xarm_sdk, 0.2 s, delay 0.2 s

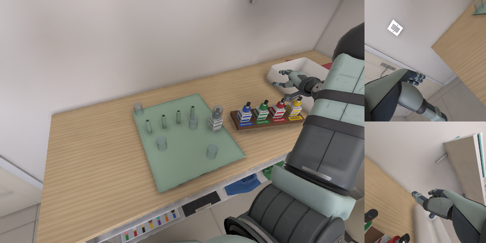R 369 -705 168, 39 -27 -88, 74 -49 47, 40, tips 56 51 90, 22 105 95, 5 103 104, -11 52 95. L 457 325 204, 0 0 -100, -100 0 0, 81, tips 13 10 103, 18 -89 104, 3 -89 105, -11 -90 102. Base. Head -33 48. Camera 119 -45 599, 56 -36 -75, -54 -84 0
right.set_servo_cartesian([368.8, -705.1, 168.2, 152.1, 0.4, 56.1])
right.set_gripper_position(425)
right.move_thumb(56.5, 51.5, 89.6)
right.move_index(22.2, 105.3, 94.9)
right.move_middle(4.9, 103.4, 104.0)
right.move_ring(-11.0, 51.8, 95.2)
left.set_servo_cartesian([457.0, 325.2, 203.9, 179.9, 0.1, -90.0])
left.set_gripper_position(850)
left.move_thumb(12.6, 10.3, 103.3)
left.move_index(17.7, -89.0, 104.3)
left.move_middle(3.4, -89.5, 105.3)
left.move_ring(-10.6, -90.1, 102.1)
base.move(0.0, 0.0, 0.0)
head.move(-32.9, 48.4)

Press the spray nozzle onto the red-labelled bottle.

right.set_servo_cartesian([368.8, -705.0, 168.4, 152.1, 0.3, 56.2])
right.set_gripper_position(262)
right.move_thumb(48.3, 86.9, 60.8)
right.move_index(22.6, 120.5, 81.6)
right.move_middle(3.4, 129.2, 86.0)
right.move_ring(-15.0, 121.8, 82.1)
left.set_servo_cartesian([457.0, 325.4, 203.9, 179.9, 0.0, -90.0])
base.move(-0.1, 0.1, 0.0)
